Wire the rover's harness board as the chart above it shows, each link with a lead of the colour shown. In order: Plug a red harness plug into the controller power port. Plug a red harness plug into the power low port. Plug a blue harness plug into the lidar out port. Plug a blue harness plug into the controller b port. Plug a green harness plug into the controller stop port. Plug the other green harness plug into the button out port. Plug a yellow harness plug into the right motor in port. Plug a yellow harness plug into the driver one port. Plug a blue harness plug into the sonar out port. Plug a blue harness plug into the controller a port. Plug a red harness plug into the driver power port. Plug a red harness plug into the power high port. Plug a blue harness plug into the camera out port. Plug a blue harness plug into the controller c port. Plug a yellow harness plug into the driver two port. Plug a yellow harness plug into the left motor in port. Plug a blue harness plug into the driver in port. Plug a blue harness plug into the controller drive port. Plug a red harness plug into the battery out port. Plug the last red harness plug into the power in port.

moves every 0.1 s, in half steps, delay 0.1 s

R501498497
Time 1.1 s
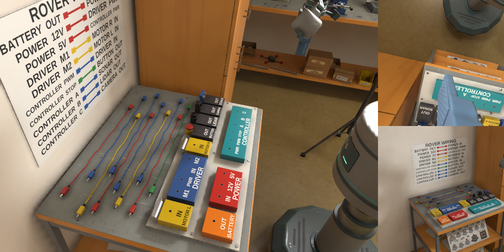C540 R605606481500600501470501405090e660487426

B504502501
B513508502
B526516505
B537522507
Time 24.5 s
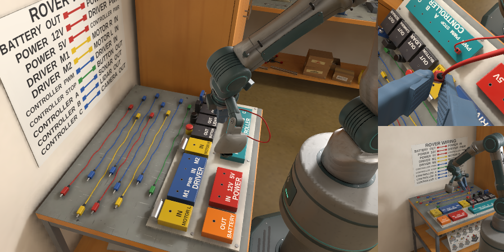C540 R532630411509589545532541414011e603518393

R530580445483448457500
R524594461485454456500
R517600475486464458500
R513596485487472462500
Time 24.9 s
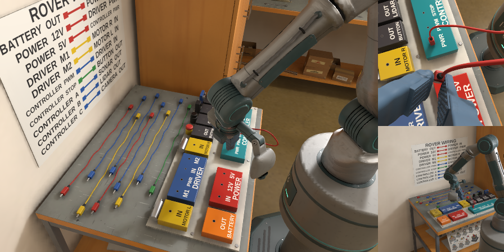C540 R539646399519590540572515432011e592522388

R511578495492484473500
R508556499497494484500
R505526502499498494500
R503506501
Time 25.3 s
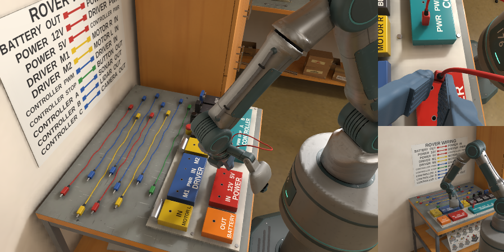C540 R540664396534586539581494442011e574533384

hold
hold
hold
hold
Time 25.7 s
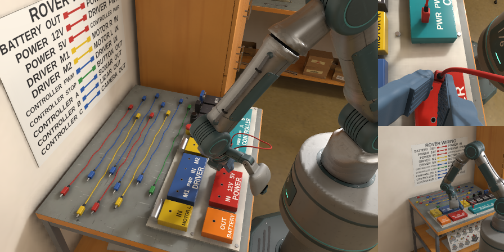C540 R540664396533586539581494442011e574533384

R501500502
R499502498
R498504495
R495504494
R495504494
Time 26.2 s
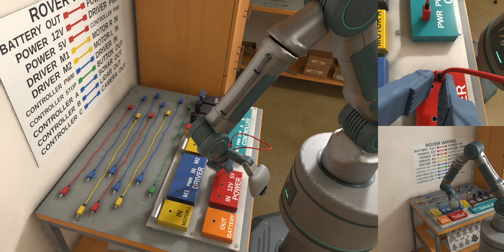C540 R540665396534586539581494442011e573534383

R495504494
R498504495497500499500
R498506496
R499508498
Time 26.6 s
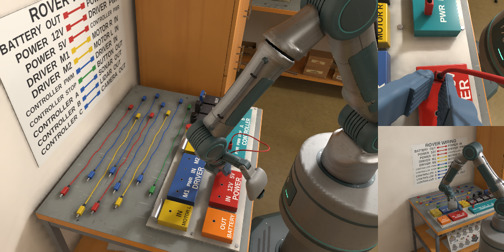C540 R538667394534586538581493442011e571535382

R502508499
R503508501
R503506501495500504500
R500504500487502510500
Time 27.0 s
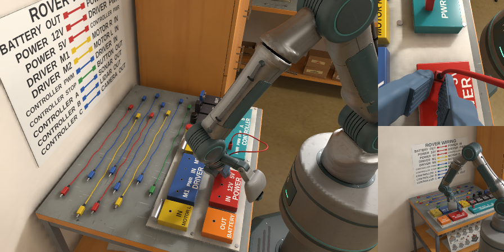C540 R538669394534586538581493442011e571536382

R499504498480502513500
R499504498479502516500
R498504496479502516500
R498504496477502517500
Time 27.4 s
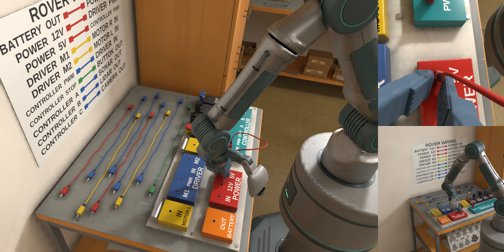C540 R538669394526593526581494442011e576531387

R498504496475502518500
R498506496473502518500
R499508498480502513500
R500512500
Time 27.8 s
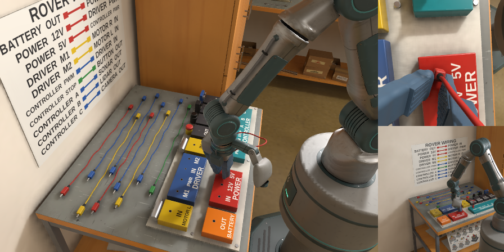C540 R537669393516598512581494442011e581528391

R502512499
R502512499
hold
R503512501
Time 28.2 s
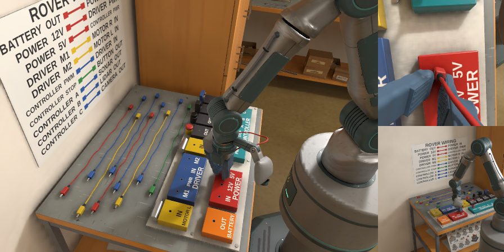C540 R537670393513599509581494442011e581528392

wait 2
R503506501
R503500501498498501510
R503498501498498501509
R503498501498500501500
hold
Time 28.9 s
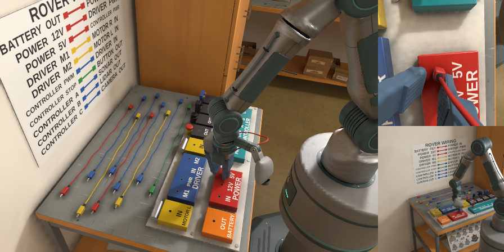C540 R537670393513599508581494442020e581528392

R500496500
R499488494
R496478486500500500506
R491462480501500506500
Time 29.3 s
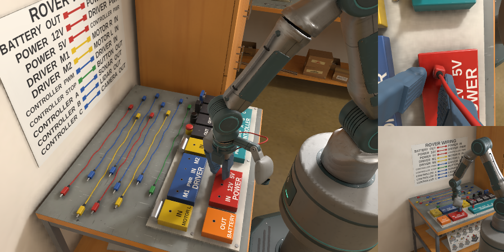C540 R537669392513599508581494442020e582527392

R484444479502502514500
R476418480505512522500
R466400487510524526500
R457402511510538528500
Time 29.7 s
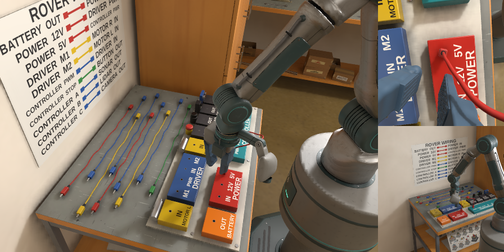C540 R531652387499599512575508435026e597520391

R453418541511552526500
R455450570513560520500
R460476588515564515500
R469498597518566512500
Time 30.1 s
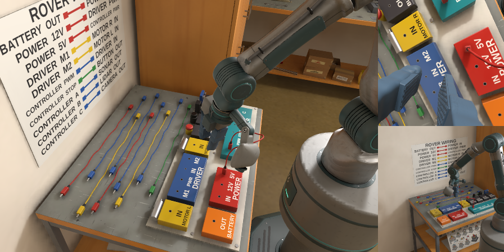C540 R523640397491597521546523414026e602518393

R474508599520568511500
R480516597523566512500
R481518594524564514500
R481518594527564516500
